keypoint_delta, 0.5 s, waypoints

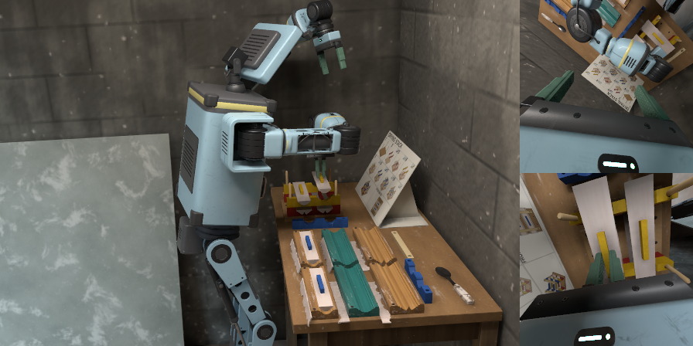R 209 726 2099, 1 99 -15, -100 0 -3, 12. L 251 288 1993, 21 96 -19, -41 26 87, 110. Base. Camera 877, -2 32 95, 100 5 0

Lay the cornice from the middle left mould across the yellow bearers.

R499522499489501500512501501 L500500500 B500500500
